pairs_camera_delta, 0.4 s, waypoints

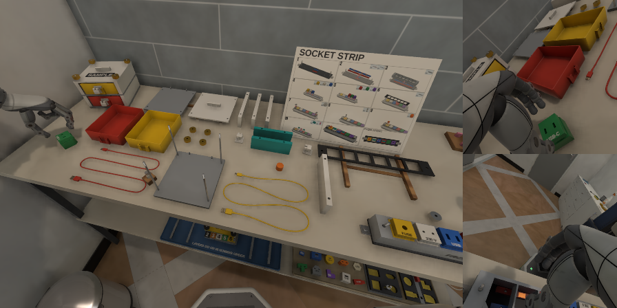R 608 191 373, -1 66 75, -47 66 -59, 52, tips 13 17 134, 25 85 135, 6 85 135, -11 43 71. L -593 -84 666, 0 66 75, -69 55 -48, 52, tips 13 -17 134, 25 -86 136, 6 -84 135, -11 -44 71. Base. Camera 1363, 0 -66 -75

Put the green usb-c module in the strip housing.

R: position x=+0 y=+0 z=+0 rotation rx=+0.3 ry=+0.0 rz=+0.0 grip=+1 thumb thumb_x=+0 thumb_y=+0 thumb_z=+0 index index_x=+0 index_y=+0 index_z=+0 middle middle_x=+1 middle_y=+0 middle_z=+0 ring ring_x=+0 ring_y=+0 ring_z=-1 | L: position x=-1 y=+18 z=+20 rotation rx=-0.3 ry=+0.1 rz=+0.4 grip=+1 thumb thumb_x=+0 thumb_y=+1 thumb_z=+0 middle middle_x=+0 middle_y=+0 middle_z=+0 ring ring_x=+0 ring_y=+0 ring_z=+0 | base forward=+0 left=+0 turn_left=+0.0
